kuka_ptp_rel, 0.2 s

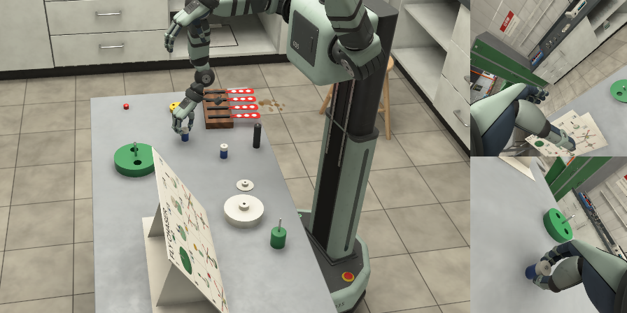R joints 98 3 -16 110 -35 45 -32, 427 -234 40, 0 0 -100, 97 24 0, 22, tips 12 19 105, 20 55 106, 5 53 106, -9 34 55. L joints 152 8 56 85 63 -27 -14, 530 54 539, 0 0 -100, -100 0 0, 81, tips 13 10 103, 18 -89 104, 3 -89 105, -11 -90 102. Torso joints 814. Base. Camera 1064 1405 1292, -36 -70 -61, -90 43 4

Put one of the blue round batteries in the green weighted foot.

R: GRIP(6.4)
R: SET_thumb({thumb_x 1.4, thumb_y 5.4, thumb_z -0.8})
R: SET_index({index_x 0.2, index_y -4.6, index_z -0.7})
R: SET_middle({middle_x 0.0, middle_y 1.0, middle_z -0.7})
